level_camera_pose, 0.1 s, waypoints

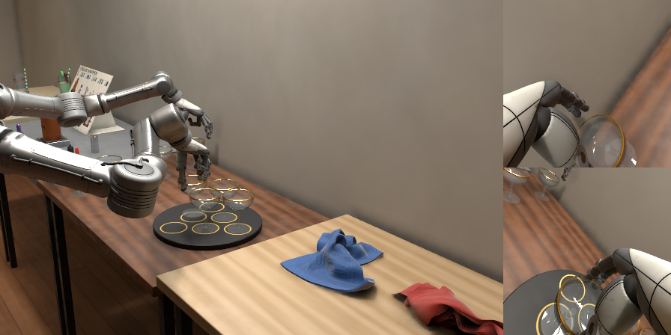R -172 563 1557, 1 100 0, 54 0 84, 78, tips 11 4 134, 26 99 136, 6 98 135, -11 47 60. L -222 570 2083, 0 100 0, -98 0 -22, 101, tips 9 7 134, 26 -109 135, 7 -109 135, -11 -43 71. Base. Camera 696, 0 32 95, 100 0 0
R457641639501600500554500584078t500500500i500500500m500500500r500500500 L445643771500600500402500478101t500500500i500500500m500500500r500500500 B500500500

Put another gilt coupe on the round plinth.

R457644639500600500555500584063t498514500i499493500m500490499r500499500 L445648771500600500402500478090t501493500i500507500m500507500r500500499
